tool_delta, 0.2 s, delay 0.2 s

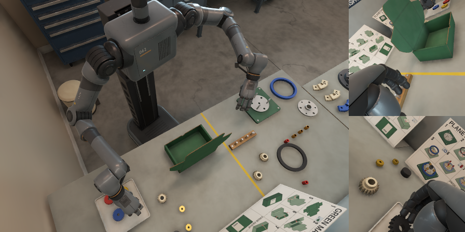R -160 958 66, 0 100 -1, 71 -1 -71, 36, tips 16 10 124, 25 64 125, 6 62 125, -13 42 57. L 368 879 568, 1 100 -1, 24 1 97, 75, tips 17 -1 124, 28 -93 125, 6 -93 124, -17 -93 121. Base. Camera 1892, 1 88 47, 100 -2 0

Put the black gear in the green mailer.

R571464453499498474486t501518498i499490497m500492497r500499501 L501501500500500500501t500500500i500500500m500500500r500500500 B500500500
